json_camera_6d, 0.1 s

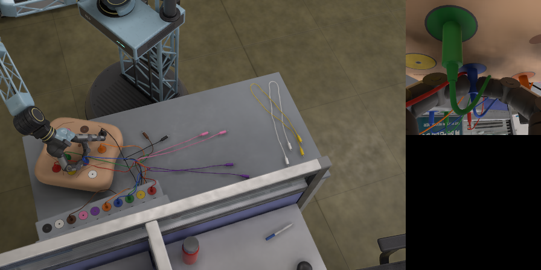R -464 99 1866, 55 54 64, 41 -84 36, 5, tips 0 -16 158, 30 109 169, 0 13 159, -30 107 171. Base. Camera 1811, 6 -48 -88
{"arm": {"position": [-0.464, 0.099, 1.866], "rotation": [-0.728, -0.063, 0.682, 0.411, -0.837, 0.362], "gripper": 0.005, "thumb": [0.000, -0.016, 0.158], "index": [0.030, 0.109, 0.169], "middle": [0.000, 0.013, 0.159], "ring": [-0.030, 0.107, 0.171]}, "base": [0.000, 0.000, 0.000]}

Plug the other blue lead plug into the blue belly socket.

{"arm": {"position": [-0.463, 0.098, 1.866], "rotation": [-0.735, -0.046, 0.677, 0.404, -0.831, 0.382], "gripper": 0.000, "thumb": [0.000, -0.017, 0.157], "index": [0.030, 0.120, 0.161], "middle": [0.000, 0.013, 0.158], "ring": [-0.030, 0.119, 0.162]}, "base": [0.000, 0.000, 0.000]}
